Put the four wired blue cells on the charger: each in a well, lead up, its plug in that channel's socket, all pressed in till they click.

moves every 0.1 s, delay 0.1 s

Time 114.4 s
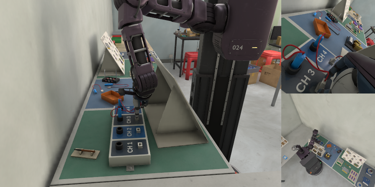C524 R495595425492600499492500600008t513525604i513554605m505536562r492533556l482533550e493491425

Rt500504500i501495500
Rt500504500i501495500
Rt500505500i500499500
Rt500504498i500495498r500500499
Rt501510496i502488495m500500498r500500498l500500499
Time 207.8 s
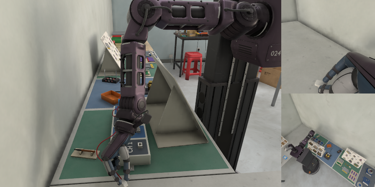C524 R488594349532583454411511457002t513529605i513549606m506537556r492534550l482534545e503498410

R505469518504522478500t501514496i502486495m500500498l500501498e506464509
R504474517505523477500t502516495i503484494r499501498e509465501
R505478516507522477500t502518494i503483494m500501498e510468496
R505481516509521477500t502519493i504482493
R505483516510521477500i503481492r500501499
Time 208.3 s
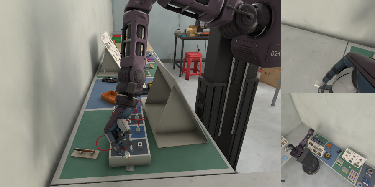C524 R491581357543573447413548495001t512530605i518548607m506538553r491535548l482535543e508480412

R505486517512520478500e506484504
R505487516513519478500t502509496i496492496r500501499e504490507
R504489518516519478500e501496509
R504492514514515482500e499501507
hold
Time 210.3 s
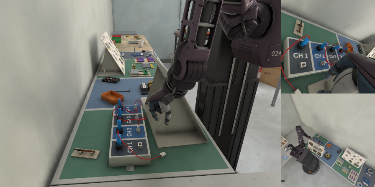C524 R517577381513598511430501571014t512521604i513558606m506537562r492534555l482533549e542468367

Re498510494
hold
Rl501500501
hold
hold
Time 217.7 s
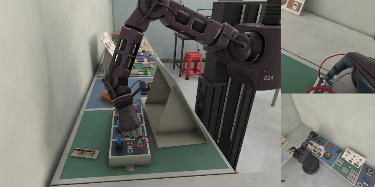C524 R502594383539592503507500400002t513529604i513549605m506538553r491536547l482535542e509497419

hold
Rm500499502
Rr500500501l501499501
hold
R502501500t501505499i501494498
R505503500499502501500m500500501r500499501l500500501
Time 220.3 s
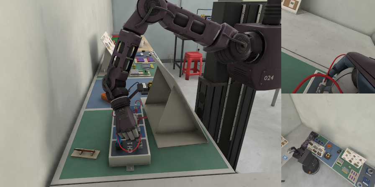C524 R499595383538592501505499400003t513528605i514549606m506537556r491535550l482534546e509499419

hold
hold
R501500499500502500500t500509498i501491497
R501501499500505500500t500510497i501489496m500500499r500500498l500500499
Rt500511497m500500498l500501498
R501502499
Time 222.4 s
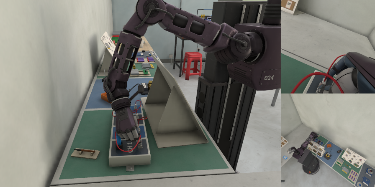C524 R499596382538592495502494400002t514529604i514548605m506538552r492536547l481535543e508501422

R501502501493498499500
R499503499495491500500
R500503498499496500500
R503503499504506500500
R502503499506504501500
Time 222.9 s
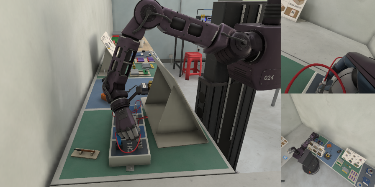C524 R499596383540591489504486401002t514529604i514548605m506538552r492536547l481535543e507502423

R500504498506496501500
R499504498503495500500
R501504499500500500500
hold
hold
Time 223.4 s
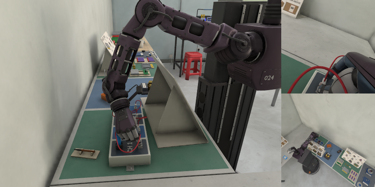C524 R499596383539592493504491400002t514529605i515547605m506538552r492536547l481535543e507502422

hold
hold
hold
R500503499502498500500
R500503498505496500500
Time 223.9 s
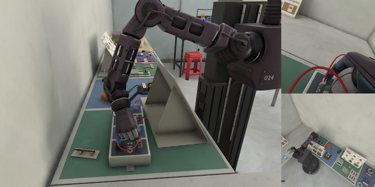C524 R499597383539592493503491400002t514529605i515548605m506538552r492536547l481535543e507502421

R501503498506502500500
R503503499506508501500
R502503500501502501500
R500503499497492500500
R500504499498496500500
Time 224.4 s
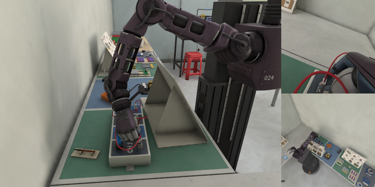C524 R499597382539592497505495400002t514529605i515547605m506538552r492536547l481535543e507501420

R502504500502505500500
R503503500502506500500
R502503500500500500500
hold
hold
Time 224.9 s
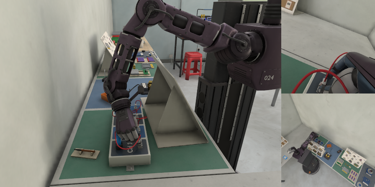C524 R499597382539592497503495400002t514529605i515547605m506538552r492536547l481535543e508501420

R501503499
hold
hold
hold
R501501499t501519493i502482492m499500501l500499500
R501499499t500509497i500492497m499499504r500500502l501498502
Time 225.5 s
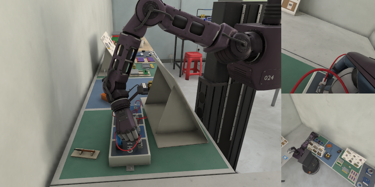C524 R499597382539592497503495400002t514528605i515547605m506538553r492536547l481535543e508501420

R501498499t499498499i499505499m500499508r500498507l501498505
Rt499494500i498509500r500499505l501498506
R502497499t499494500i498509500
R503495500t499494500m500500502r500500502l500500503
Rt500498500i499502500
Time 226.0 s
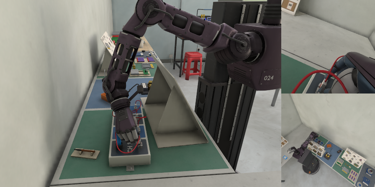C524 R499596382539592497503496400012t512522604i512557605m506537561r492534553l482533549e508500420

Rm499500501r500500502
Rm499500501r500500501
Rm500500501
hold
R501499499t500505500i500495500
R501498499
R500497499i501495500
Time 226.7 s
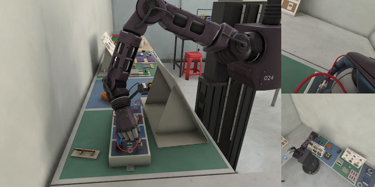C524 R499595382539592497503495400008t513525604i513554605m506537562r492534555l482533550e508499420

Rt500504500i501495500
Rt500504500i501495500
Rt500504500i500495500
Rt500504499i500496499
Rt501513496i502487495m500500498r500500499l500500498
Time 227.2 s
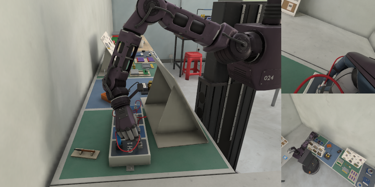C524 R499594382539592497503495400003t513528605i513550606m506537562r492534555l482533550e508499420

Rt502521492i504480491m500500497r500500498l501500498
Rt502522491i504478490
Rm500500497r500500498l501500498
Rr500500498
Rm500500497r500500498l500500498
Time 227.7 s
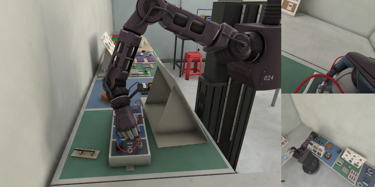C524 R499594382539592497503496400001t513529604i514548605m506537558r492534552l482533547e508499420

Rr500500498l500500498
R502501500498502500500
R503501501495503500500m500500498r500500498l500500498
R504502502495505500500
R504503502497505500500
R501503500499499500500m500500498r500501498l500501499
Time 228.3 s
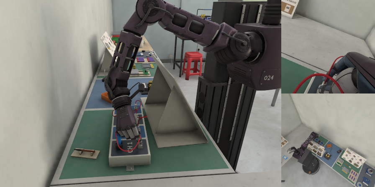C524 R499595383539592490498490400001t512529604i514548605m506537555r492534549l482533545e508499424

R499503499500493500500
R499503499501496500500
R502503499501503500500
Rm500501499r500501499l500501499
R502503499500501500500
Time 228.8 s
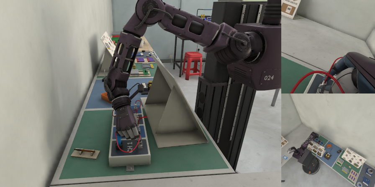C524 R499595383539592491499490400001t512530604i514548605m506537553r492535548l482534544e508500423

hold
R501503499
R501503499501499500500
hold
hold
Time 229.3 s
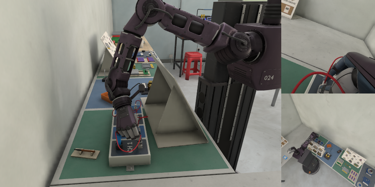C524 R499595383539592491500490400001t513530604i514548605m506538552r492536547l482535543e508500423

hold
R500503500500503501500t504530485i505471483
R500504500500505501500t505534481i506467479
R500504500500505500500
R502505500t505534481i507466479
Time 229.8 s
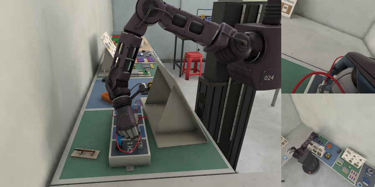C524 R499595383538592489496490401000t513530604i514548605m506538552r492536547l482535543e508500424

R501506500
R501506500
R501507499
hold
hold
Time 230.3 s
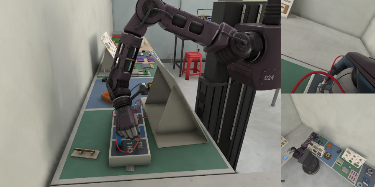C524 R499596383539592488494490401000t513531604i513549606m506538552r492536547l482535543e508501424

R501506499
hold
hold
hold
R503505499501498500500
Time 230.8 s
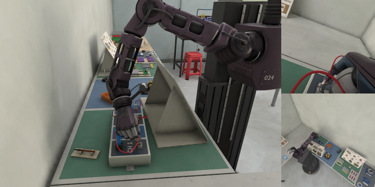C524 R499596383538592488495490401000t513531604i513549606m506538552r492536547l482535543e508501424

R503505499501497500500
R503503499501497500500
R503503500500497500500
R503504500499498500500
R502504500498499500500
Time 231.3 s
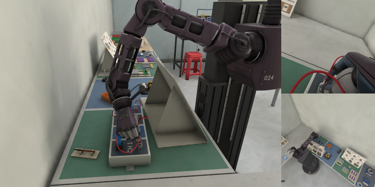C524 R499596383539592490499490401000t513531604i513549606m506538552r492536547l482535543e507501423

R502505499501500500500
R502505499504500500500
hold
R501505499500500500500
hold
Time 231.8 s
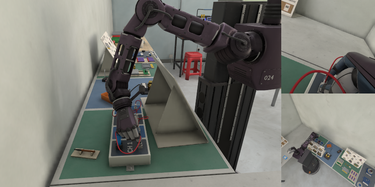C524 R499596383539592492499492400000t513531604i513549606m506538552r492536547l482535543e507501423

hold
hold
hold
hold
R501502499i508465478
R501499499500500500500t503527487i506471484m500500501r499500501l500500501
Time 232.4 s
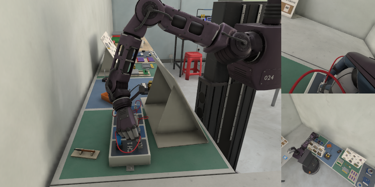C524 R499596383539592490499490401000t513531604i513549606m506538552r492536547l482535543e507501423

R501499499t501507496i502491495m500498503r500500503l501498502
R501497499t500487501i500511500m500497507r500498507l501497505
R501493500t500483501i499517500m500499505r500499504l500499504
R500487500t500482500i499519500m500500504l500500503
R498479501t500490500i499510500m499501504r500500502l500500501
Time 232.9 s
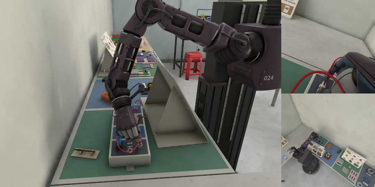C524 R499594383539592490499490401022t513516605i513563605m506536559r492534552l482533548e508499424

R495471501t500497500i500502500l500500501
R493462501l500500501
R491456502t500501500r500500502l500500501
R490452502l500500501
R490452502
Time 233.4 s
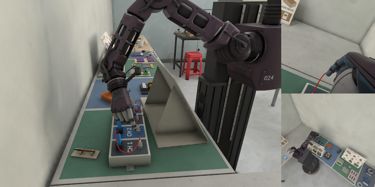C524 R495575384539592490499490401026t513513604i513566605m505536562r492534555l482533549e515487424

R492458502l501500501
R494466501
R497481500
R499492500
R501499500
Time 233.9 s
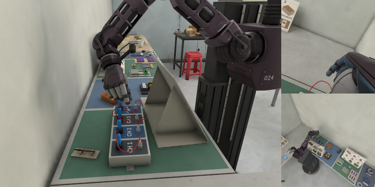C524 R492561385539592490499490401026t513513604i513566605m505536562r492534556l483533550e520480424

hold
hold
hold
hold
hold
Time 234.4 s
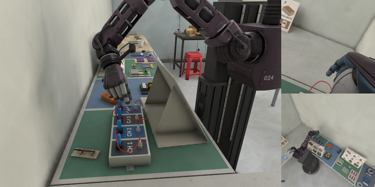C524 R492561385539592490499490401026t513513604i513566605m505536562r492534556l483533550e520480424

hold
hold
hold
hold
hold
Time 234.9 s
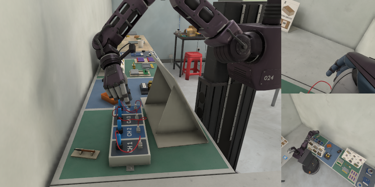C524 R492561385539592490499490401026t513513604i513566605m505536562r492534556l483533550e520480424

done
